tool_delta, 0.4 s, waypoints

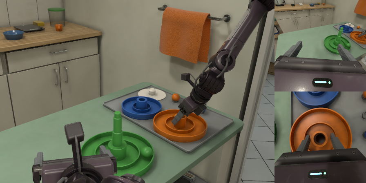R 185 526 922, -37 87 33, 67 0 74, 62. L -115 346 444, -30 29 91, 95 5 30, 110. Base. Camera 573, 2 42 91, 100 -4 0

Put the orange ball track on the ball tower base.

R500500500499500501472 L500500500 B500500500
